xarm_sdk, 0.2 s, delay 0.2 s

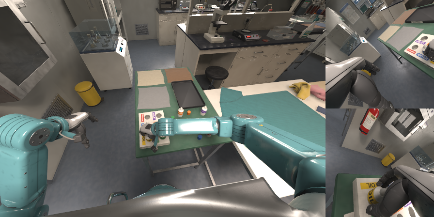R 402 31 853, 0 0 -100, 69 73 0, 53, tips 15 12 125, 22 80 126, 4 80 126. L 379 254 1020, 0 0 -100, -100 0 0, 96, tips 15 12 123, 21 -106 124, 4 -106 125. Base. Head -8 50. Camera 123 -11 1427, 64 -9 -77, -14 -99 0
right.set_servo_cartesian([401.7, 31.2, 852.7, 179.8, 0.2, 136.6])
right.set_gripper_position(469)
right.move_thumb(15.2, 11.7, 124.8)
right.move_index(21.8, 79.5, 126.0)
right.move_middle(3.6, 79.8, 125.7)
left.set_servo_cartesian([378.7, 254.1, 1019.9, 179.9, 0.0, -90.0])
left.set_gripper_position(850)
left.move_thumb(15.1, 12.0, 123.1)
left.move_index(21.2, -105.7, 124.2)
left.move_middle(4.1, -106.2, 125.3)
base.move(0.0, 0.0, 0.0)
head.move(-8.0, 50.0)

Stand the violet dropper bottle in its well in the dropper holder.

right.set_servo_cartesian([401.7, 31.3, 856.8, 179.8, 0.2, 136.6])
right.set_gripper_position(502)
right.move_thumb(15.3, 10.6, 124.7)
right.move_index(20.8, 83.4, 125.9)
right.move_middle(3.7, 82.7, 125.6)
head.move(-8.1, 50.0)
